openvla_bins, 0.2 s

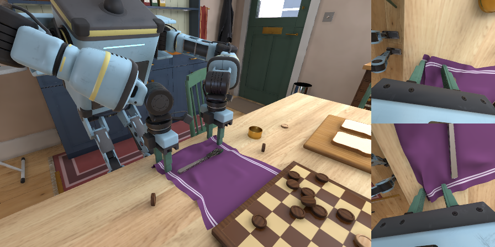R -68 120 564, 2 88 47, 60 36 -71, 42. L 106 54 683, 2 88 47, 59 37 -72, 41. Base. Camera 388, -1 -88 -48

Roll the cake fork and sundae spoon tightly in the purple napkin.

130 129 126 128 128 128 88 130 130 125 128 128 128 86 128 128 128
